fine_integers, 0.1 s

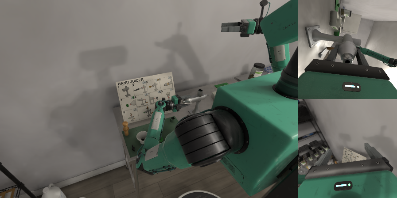R 495 -167 618, 67 73 -10, 73 -68 -5, 110. L 562 -85 146, -2 -100 0, -1 0 100, 57. Base. Camera -123 471 796, 74 -29 -60, -37 -93 -1
49538,-16714,61761,-18397,-7504,-16223,11000,56236,-8475,14598,15668,-255,-131,5737,0,0,0

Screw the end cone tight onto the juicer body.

49539,-16787,61742,-18393,-7504,-16230,11000,56478,-8796,14651,15573,-282,-167,4443,-24,7,0
